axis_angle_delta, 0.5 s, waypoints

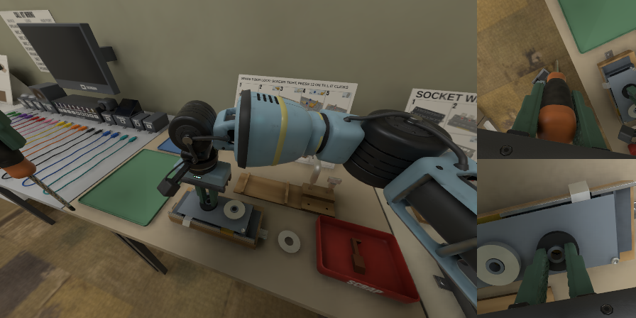R 470 59 76, -1 1 -100, 35 94 1, 19. L 405 299 304, 1 0 -100, 50 -86 1, 29. Base. Camera 224 -5 419, 76 -4 -65, -5 -100 0

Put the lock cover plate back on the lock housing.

right position: 0.1 0.2 -0.2; rotation: -0.92 0.37 0.12 0.2; gripper: 0.0
left position: 0.0 0.0 0.1; gripper: 0.0
